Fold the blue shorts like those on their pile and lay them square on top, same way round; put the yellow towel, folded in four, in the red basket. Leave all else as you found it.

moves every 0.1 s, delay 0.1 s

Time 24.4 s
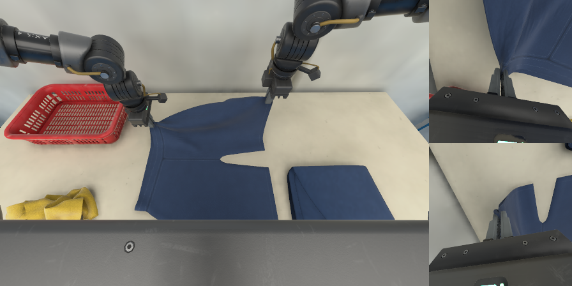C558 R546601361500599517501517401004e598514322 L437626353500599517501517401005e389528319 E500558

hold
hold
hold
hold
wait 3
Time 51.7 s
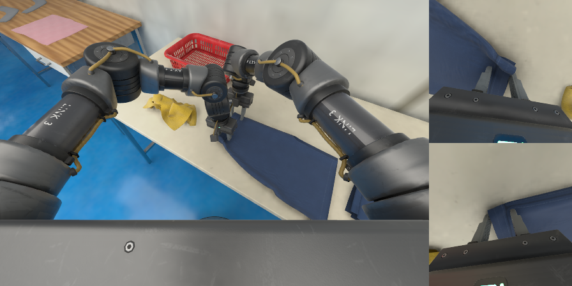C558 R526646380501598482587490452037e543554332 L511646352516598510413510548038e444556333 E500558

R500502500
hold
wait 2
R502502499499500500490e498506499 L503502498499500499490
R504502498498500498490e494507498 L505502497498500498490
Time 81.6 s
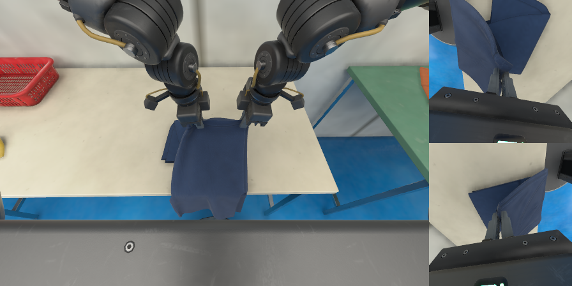C558 R521595329484598514501514401007e589505322 L489595329515598514499486599008e424498319 E500558

hold
hold
hold
hold
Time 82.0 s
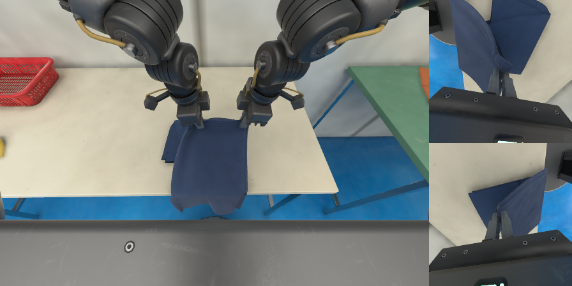C558 R521595329484598514501514401007e589505322 L489595329515598514499486599008e424498319 E500558

hold
hold
hold
hold
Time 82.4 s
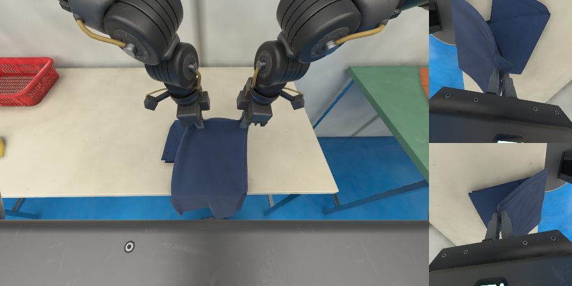C558 R521595329484598514501514401007e589505322 L489595329515598514499486599008e424498319 E500558

hold
hold
hold
hold
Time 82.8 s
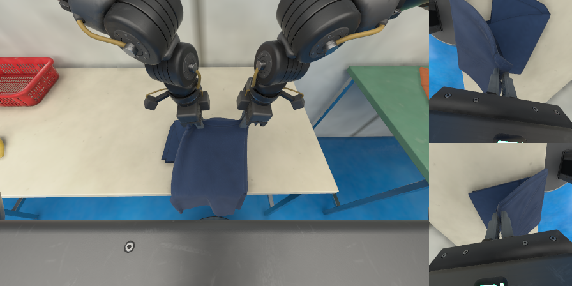C558 R521595329484598514501514401007e589505322 L489595329515598514499486599008e424498319 E500558

hold
hold
hold
hold
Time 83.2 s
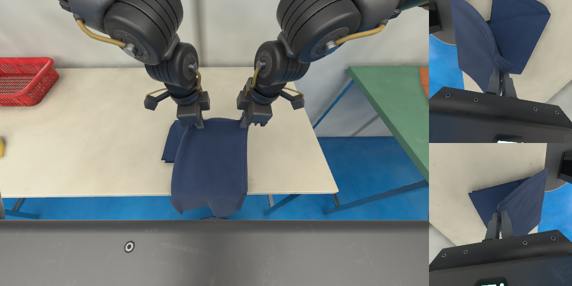C558 R521595329484598514501514401007e589505322 L489595329515598514499486599008e424498319 E500558

hold
hold
hold
hold
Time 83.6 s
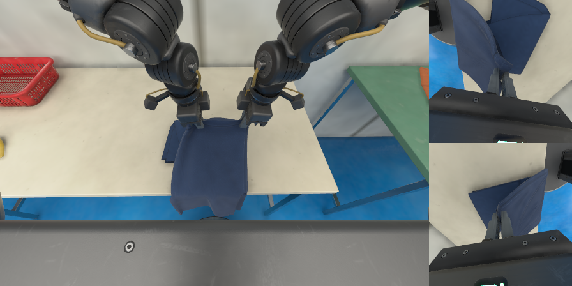C558 R521595329484598514501514401007e589505322 L489595329515598514499486599008e424498319 E500558

hold
hold
hold
hold
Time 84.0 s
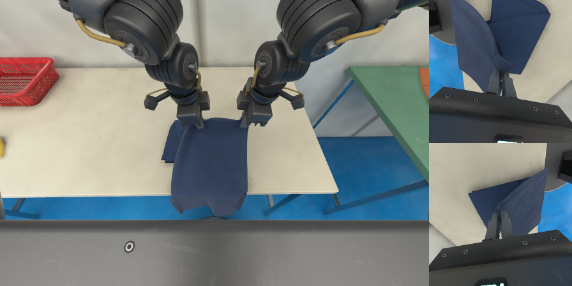C558 R521595329484598514501514401007e589505322 L489595329515598514499486599008e424498319 E500558

hold
R499500506 L499499506
R498500513 L498500513
R498500521501500500500 L497500521
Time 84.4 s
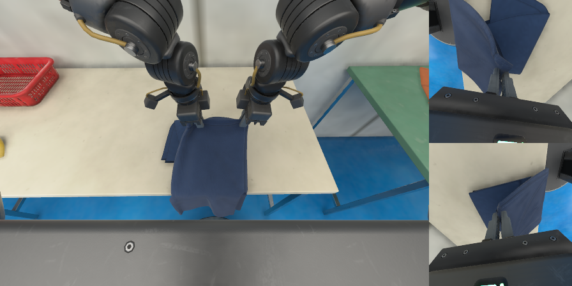C558 R520595332484598514501514401007e589506322 L489595331515598514499486599008e424498320 E500558

R497501526 L496500526501500500500
R497501528501500500500 L496500528
R497500528501500500500 L497500529
R498500529 L497499530502499500500
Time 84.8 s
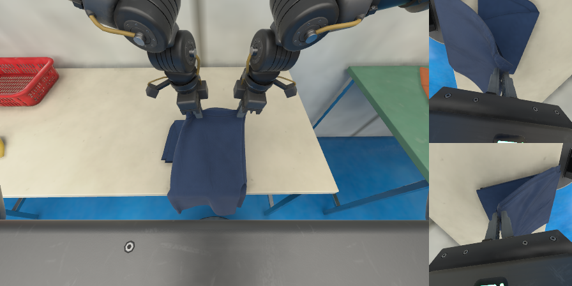C558 R519596343484598515501515401007e588508324 L488596342516598515499485599008e422501321 E500558

R498500530501500500500 L497499530e502503502
R498500529502500500500 L498500530e503502502
R498499529 L498500530501500500500
R499499530502500499500e491500502 L498499529502500500500
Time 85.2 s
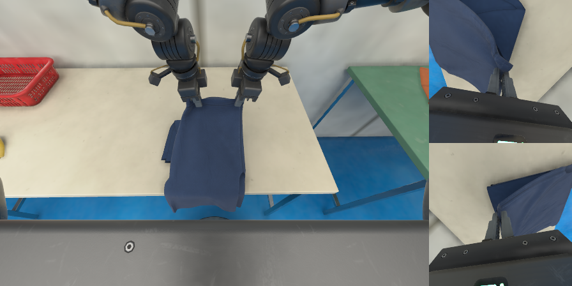C558 R518596355484597516501517401007e585510325 L487596354515597516498484599008e423503322 E500558

R499499530503500500500e490500502 L498499530504500500500
R499499530504500500500 L499498530504500501500
R500499530504500500500 L500498530504500501500
R500498530504500500500 L500498530504500500500
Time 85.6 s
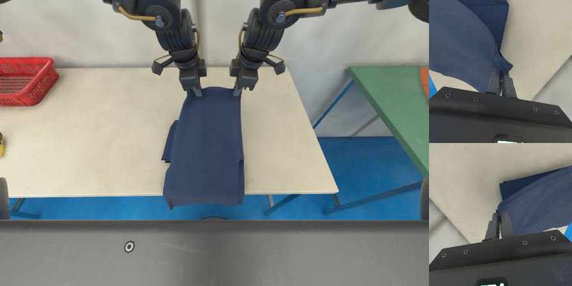C558 R518595367484597520502521402007e582511326 L486595367515597520498480598008e426505323 E500558

R500498530504500500500 L500498530504500500500
R500498529504500500500 L499498529504500500500
R500498527503501500500 L500498528504500500500
R501498523503501500500 L500498524503500500500e508503502
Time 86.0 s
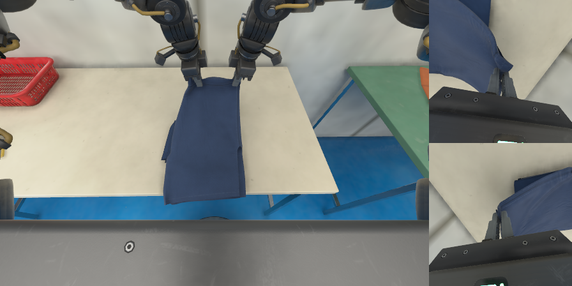C558 R518595379484595525501525403007e578513328 L486595379515596525498475597008e429508325 E500558

R501498518 L500498518502500500500e508501501
R501499510 L501498510
R500499504501500500500
R500499500
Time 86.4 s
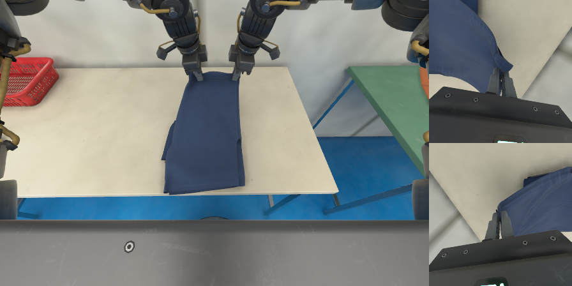C558 R518595384484595526501527404007e576514328 L486595384515595527498473596008e431508325 E500558

hold
hold
hold
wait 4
R498497502502502500500 L498497505502502500500
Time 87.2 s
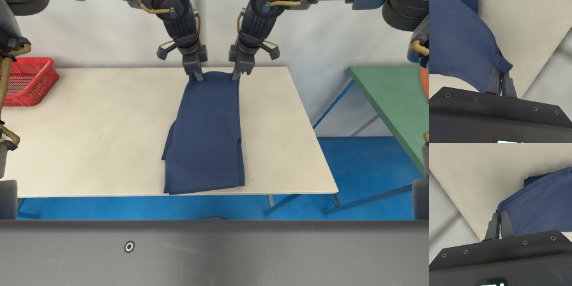C558 R518595384484595527501527404007e576514328 L486595384515595527498473596008e431508325 E500558

R496494505503505500500 L496494510504505500500
R494490507505507499500 L494490516505507500500
R494488510506508499500 L494487519506508500500
R495486512506506499500 L494485521507506499500
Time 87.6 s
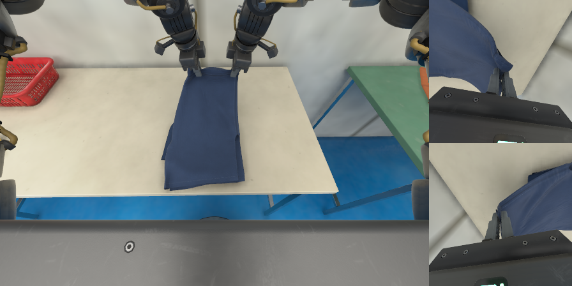C558 R516591387487593534493533406006e573512328 L484591389518594531507468594008e430508325 E500558

R496485515506504499500 L496485522507504499500
R497484517506502499500 L497484521506502500500
R499484518506502500500e490492497 L499484520506501500500
R500486517505502500500 L500485516505501499500
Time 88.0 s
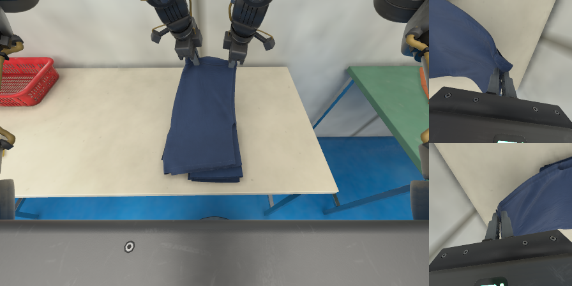C558 R514585394489590542490541409006e569510327 L483585398520591538510460591008e430507324 E500558

R501489513 L500488512504501499500
R500493507502501499500 L499492507503501500500
R500497503
R500499500501500500500
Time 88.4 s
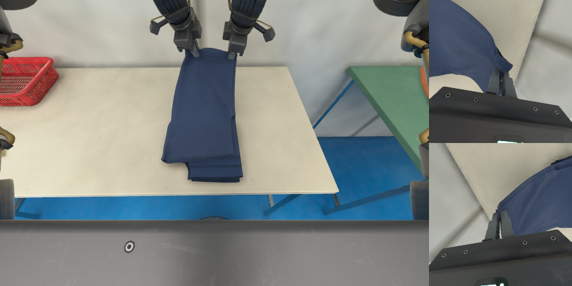C558 R514582397490589545489544411006e567508326 L483582401521589541511456589008e430506324 E500558

hold
hold
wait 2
R500500499
L500499500
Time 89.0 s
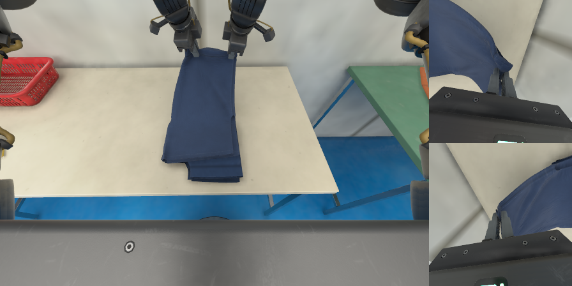C558 R514582397490589545489544411006e567508326 L483582401521589541511456589008e430506324 E500558

hold
hold
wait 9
R501499493 L500498492500499500500
R502498486500499500500 L501497484e493490495
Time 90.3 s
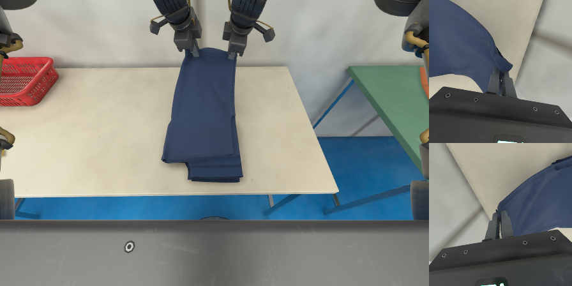C558 R514582397490589545489544411006e568508326 L483582401521589541511456589008e430506324 E500558

R503496478500498500500 L502496475500498500500e490486493
R503496473500497500500 L502497470500497500500e489486492
R503498470500497500500 L502497468500497500500
R502499471500497500500 L502499467500497500500
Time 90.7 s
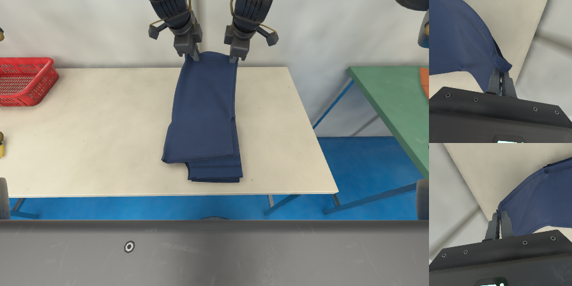C558 R515581388488589545492544410006e574505325 L484581391519589542508456590008e425501321 E500558

R502499471500497500500 L501499468
R502500470 L501501467499498500500
R502503470499498500500 L502503468499498500500
R502507470499498500500 L502507467499497501500e498492495
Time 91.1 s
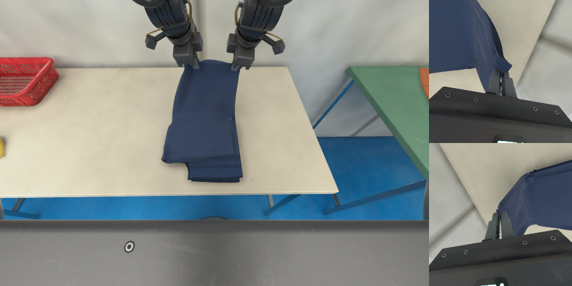C558 R516581376486589544495544410006e580503323 L485581378518589542505457590008e422498318 E500558

R502511471499498499500 L502511468e500494496
R502514471499498499500e505499498 L501514469499498500500e500497498
R502516472499498500500e505501499 L501516470499498500500
R501518472499498500500 L501518470499498500500
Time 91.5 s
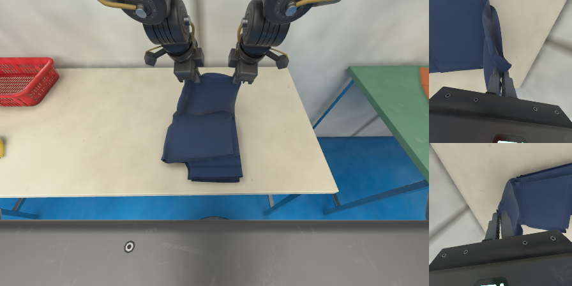C558 R517586364485589543498543410006e583503322 L485586365517589542502457590008e422496317 E500558

R502519472499498500500 L501519470
R502519473 L501519472499499500500
R501519474499499500500 L501519473498499500500
R501521475498499500500 L500521473
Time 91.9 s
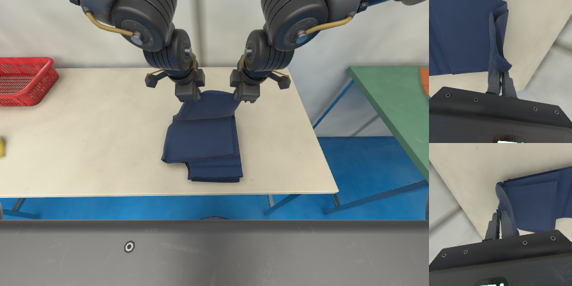C558 R517593353484590542500542409006e583506324 L486593353516590541500458591008e424498319 E500558

R501522475 L500522474498499500500e512506505
R501523476498500499500 L501523476
R501524476498499499500 L501524476498499501500
R501525477498499500500e490512507 L500525476
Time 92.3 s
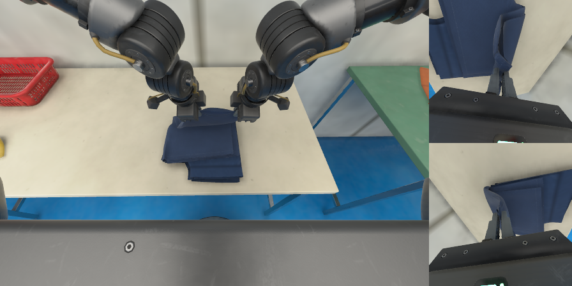C558 R518603343484591539500540408006e580511326 L486603343516591539499460592008e429502322 E500558

R501526477498499500500 L500525477498499500500
R501526478498500500500 L501525478498499500500
R500526478497500500500 L500526478497500500500
R501526478496500500500 L500527478496500500500
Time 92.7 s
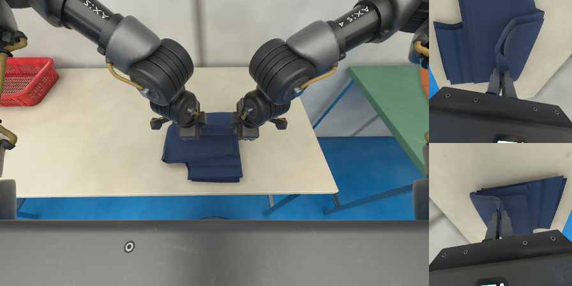C558 R518613334484592537501537407006e576517330 L487613334515592537498463593008e435509326 E500558

R501526479496500499500 L500527479495500500500
R501527480496500499500 L500526479496500500500e513519507
R501527480495500500500 L500527479496500500500
R501525481496500500500 L500525481496500500500
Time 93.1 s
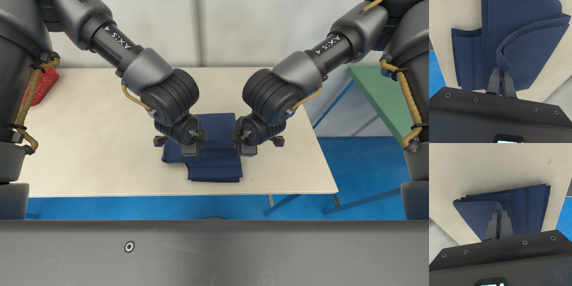C558 R518624325484594532501532405007e571527332 L487624325515594532499468595008e441517329 E500558

R501522484497500500500 L501522484496500500500
R500517488497500500500 L500517489497500500500
R500509493 L500510494
L500503497
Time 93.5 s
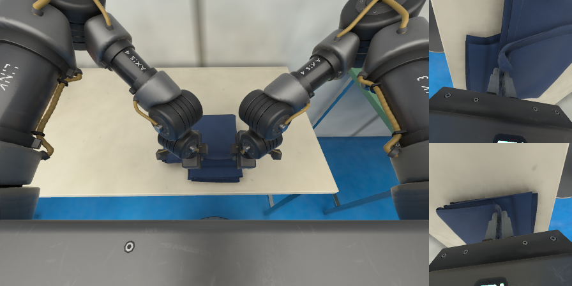C558 R519633320484595527501528404007e570534334 L487633319515595527499473596008e443525331 E500558

hold
hold
hold
R500501499
R501503498497500500500e505500500 L500503498497500500500
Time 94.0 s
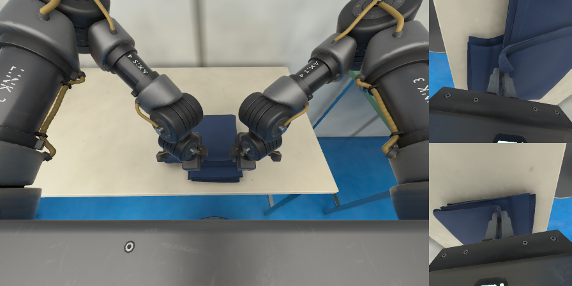C558 R519633319484595527501528404007e570534334 L487633319515595527499473596008e443525331 E500558

R501506496494500500500 L501506496495500500500
R501507495493500500500 L501508495493500500500
R501508494493500500500 L501508495493500500500
R501508494493500499500 L501508494493500500500
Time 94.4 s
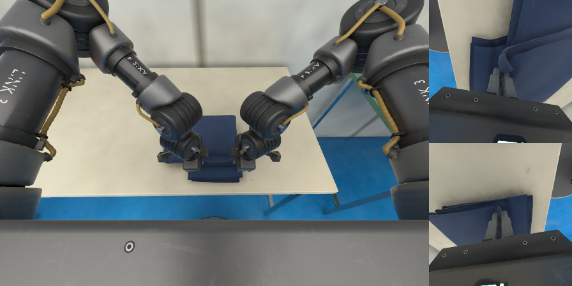C558 R519636318484596521501521402007e573537334 L487635318515597521499479598008e439528332 E500558

R501508494493500499500 L500508494493500500500
R501507495 L500507495
L500506497497500500504
R501506497498499500504
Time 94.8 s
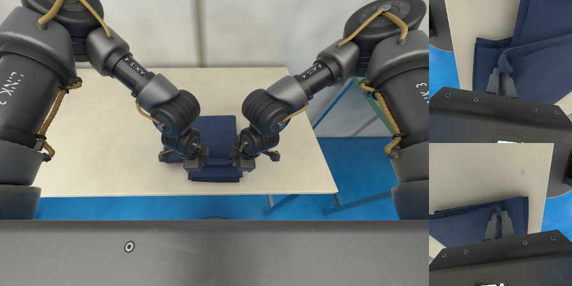C558 R519637317484597515501516401008e575538334 L488637317516597516498484599009e437529333 E500558

hold
hold
hold
hold
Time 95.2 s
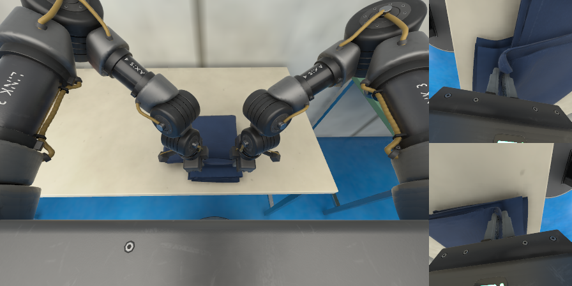C558 R519637317483597515502515401009e576538334 L488637317516597516498484599009e437529332 E500558

R501505497496500499540 L500506496496500501540
R501505496495500499540 L500506495494500501540
R501501498496500500539 L500502498495500500538
R500501499496500500500 L500502499496500500500
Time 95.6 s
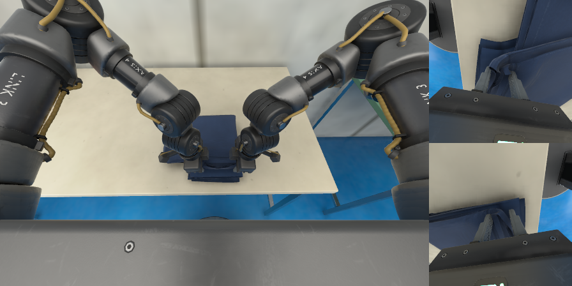C558 R519638315484598510502511401049e577539334 L488638315515598511498489599053e436530333 E500558

hold
hold
L500501501499500500500
hold
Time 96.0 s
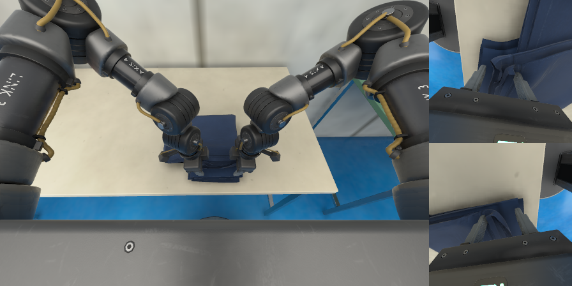C558 R519638315484598508502509400062e577539334 L488638315515598509498491600062e435531333 E500558

hold
L500502501
R500501500 L500502500
R500500497499500500500 L500501498499500500500
R500500494498500500500 L500501494498500500500
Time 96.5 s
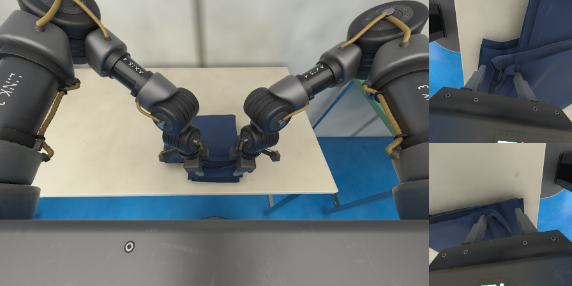C558 R519638315484598508502509400062e577539334 L488638314515598509498491600062e435531333 E500558

R500499490497500500500 L499500490497500500500
R500499486497500500500 L499500486496500500500
R500499484496500500500 L500499484496500500500e504499499
R500500484496500500500 L500500483496500500500e506499499
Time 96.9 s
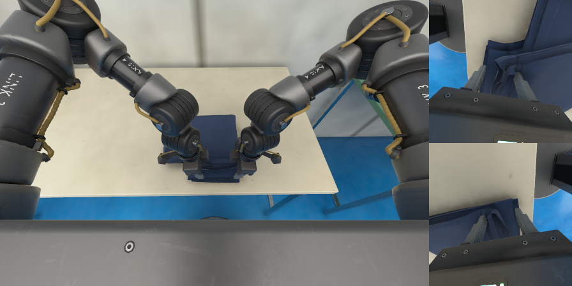C558 R519637310484599505502505400062e577539334 L488637310516599505498495600062e436531332 E500558

R501500483496500500500 L500500482496500500500
R501500482496500500500 L500500482496500500500
R500501483496500499500 L501501483496500500500
R500500484496500499500 L500500484496500500500
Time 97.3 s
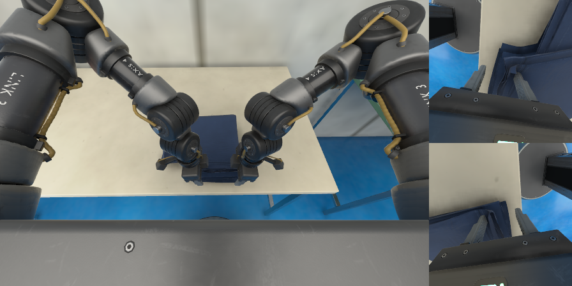C558 R519637304484599500501500400062e575539334 L488637303516599500498500600062e438530332 E500558

R500499486497500500500 L500499486496500500500
R500498488497500500500 L500498488
R500494490497500500500 L501494490497500500500
R500490492497500500500 L500490492497500500500
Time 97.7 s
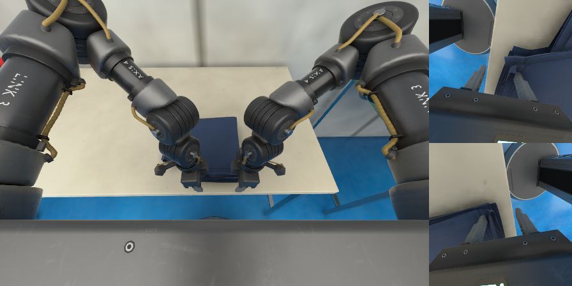C558 R519636298485599496502496400062e574539334 L488636298516599496498504600062e439530332 E500558

R500488495 L500488494
R500489497498500500500 L500490496498500500500
L501494498
hold
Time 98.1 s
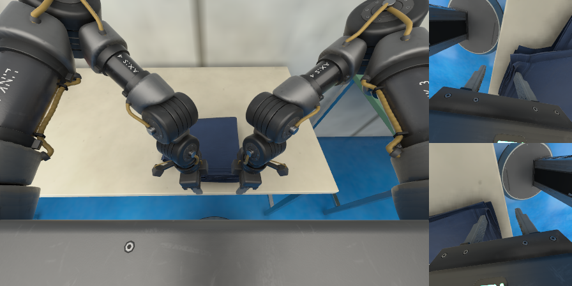C558 R520631297485599493502493400062e575535334 L488631296516599493498507600062e438527332 E500558

R500500500
hold
hold
hold
hold
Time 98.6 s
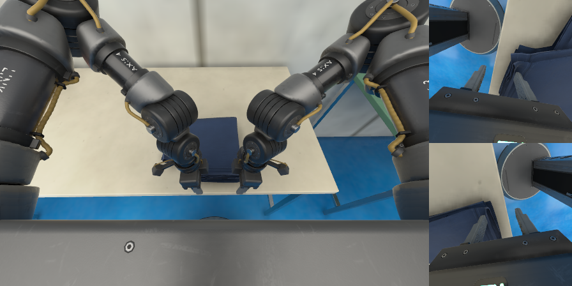C558 R520631296484599493502493400062e575535334 L488631296516599493498507600062e438527332 E500558

hold
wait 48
R503489505502500499497e501483498 L496489505502500501497
R508478511503500498500e504470494 L492478511503500502497
R513469516505500497500 L487469516504500503497
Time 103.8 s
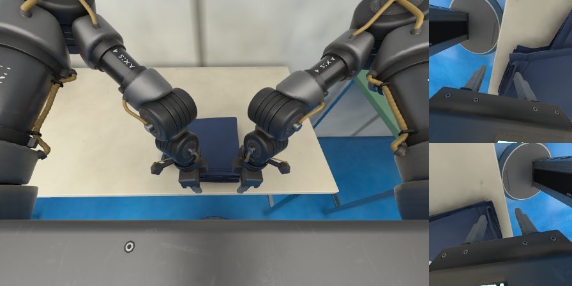C558 R521627298486599495502495400059e575529332 L486627298514599495498505600059e436522330 E500558

R517467519505500496500 L483466519505500504500
R521469522503500496500 L478469521504500504500e475464485
R524474524501500496500 L474474523502500503500e467471485
R527478524500500497500 L470478523500500503500
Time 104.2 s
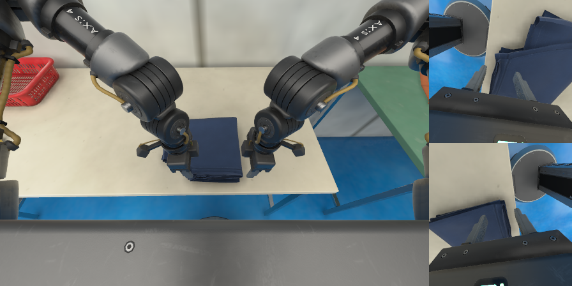C558 R529615308491600499501499400059e585516327 L478615307509600500498500600059e426507325 E500558

R528480524500500497500 L467479524500500503500
R530481525500500497500 L463481524500500503500
R532482524501500497500 L460483524500500503500
R535484525501500497500e533489480 L456485525500500503500
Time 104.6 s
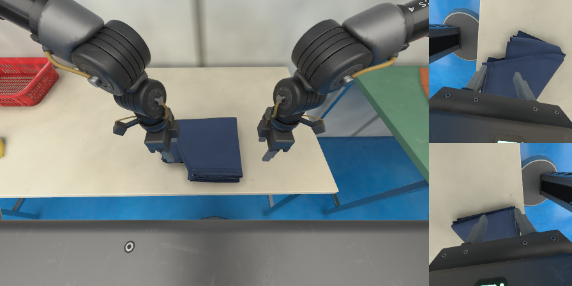C558 R541607318494600500502500400059e600510320 L463607316506600500498500600059e408502318 E500558

R537487525500500497500e530492481 L454487525500500503500
R538490525500500497500e528496482 L452490524500500503500
R538493524500500497500e525500485 L452493523500500503500e460508483
R534496520e520501487 L456496520500500503500e465511486
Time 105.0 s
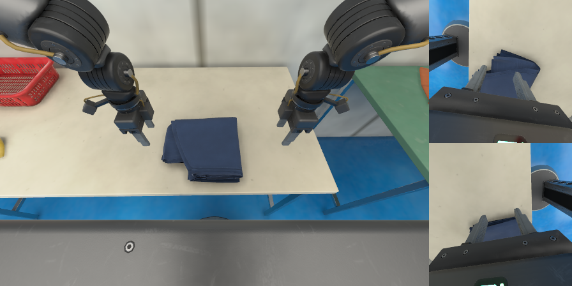C558 R557602328498600500502500400059e612508313 L443602326502600499498501600059e391502310 E500558

R527498516500500498500 L465498516
R515500509 L480499509
hold
R501500500 L499500500
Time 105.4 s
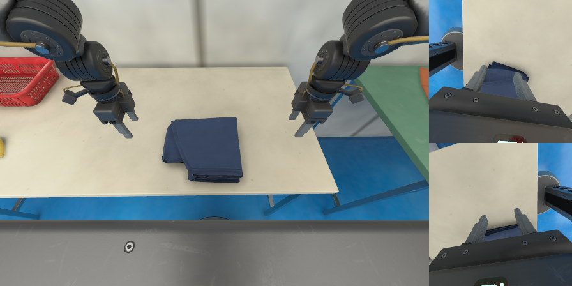C558 R564602332500600499502499400059e617509310 L434602330501600499498501600059e384505306 E500558

hold
L500500500
B500500503
B500500509
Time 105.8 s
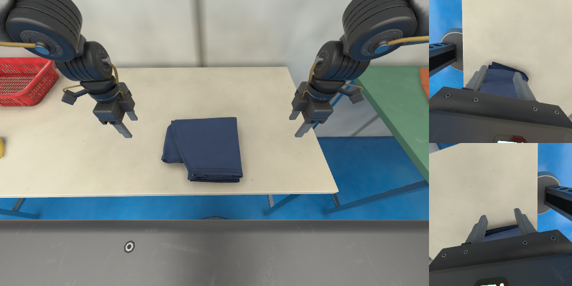C558 R564602332500600500502500400059e616509310 L434602330500600499498501600059e384505306 E500558

B500500518
B500500525
B500500532
B500500538
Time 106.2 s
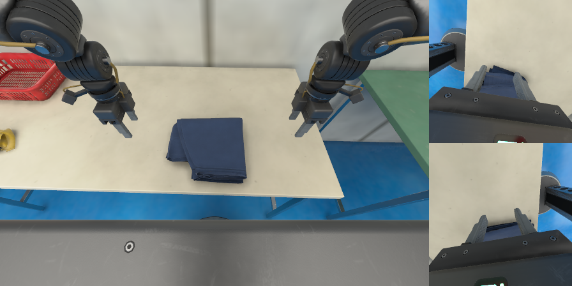C558 R564602332500600500502500400059e616509310 L434602330500600499498501600059e384504306 E500558

R499500500 L499500499 B500500546
B500500551
B500500557
R499499500 B500500562
